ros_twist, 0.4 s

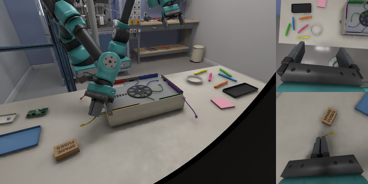R 828 -273 90, 43 -56 -71, -80 -61 -1, 2. L 555 326 317, 61 -2 -79, -25 -95 -17, 94. Camera 1254 -341 422, -74 43 -52, 51 86 -1

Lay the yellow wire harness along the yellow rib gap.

right_twist: {linear: {x: 0.000, y: -0.003, z: -0.001}, angular: {x: 0.00, y: 0.01, z: 0.00}}
right_gripper: {position: 0.028}
left_twist: {linear: {x: 0.001, y: -0.001, z: 0.000}, angular: {x: 0.00, y: 0.00, z: 0.00}}
left_gripper: {position: 0.094}
